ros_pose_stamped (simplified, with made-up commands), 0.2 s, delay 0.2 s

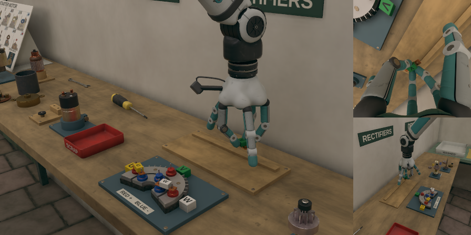R 662 -74 903, 0 0 -100, 97 -25 0, 13, tips 0 -14 147, 95 -31 142, 8 12 146, -8 12 145, -97 -32 142. Camera 98 -645 1309, 52 76 -40, 81 -59 -5
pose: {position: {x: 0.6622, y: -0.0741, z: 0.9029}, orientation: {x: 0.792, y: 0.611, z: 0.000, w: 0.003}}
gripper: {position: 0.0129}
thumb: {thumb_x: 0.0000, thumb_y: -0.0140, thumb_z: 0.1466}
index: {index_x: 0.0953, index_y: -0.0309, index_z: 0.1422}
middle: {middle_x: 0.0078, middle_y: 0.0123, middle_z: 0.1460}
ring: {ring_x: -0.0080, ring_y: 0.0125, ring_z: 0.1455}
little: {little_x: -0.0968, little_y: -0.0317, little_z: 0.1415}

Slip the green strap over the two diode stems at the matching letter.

pose: {position: {x: 0.6242, y: -0.0625, z: 0.9051}, orientation: {x: 0.875, y: 0.485, z: -0.002, w: 0.000}}
gripper: {position: 0.0003}
thumb: {thumb_x: 0.0000, thumb_y: -0.0048, thumb_z: 0.1418}
index: {index_x: 0.0896, index_y: -0.0293, index_z: 0.1451}
middle: {middle_x: 0.0055, middle_y: 0.0055, middle_z: 0.1424}
ring: {ring_x: -0.0070, ring_y: 0.0065, ring_z: 0.1426}
little: {little_x: -0.0924, little_y: -0.0299, little_z: 0.1441}
